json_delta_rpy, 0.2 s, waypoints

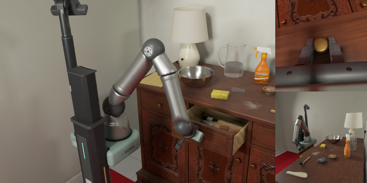R 259 -353 56, 72 10 -68, -1 99 14, 27. Base. Camera -859 -1003 896, 67 62 -41, 66 -75 -6

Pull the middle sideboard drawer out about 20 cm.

{"arm": {"position": {"x": -17.9, "y": 0.1, "z": 0.0}, "rotation": {"roll": 0.1, "pitch": 0.2, "yaw": -0.2}, "grip": 0.00}, "base": {"forward": 0.0, "left": -0.3, "turn_left": 0.0}}
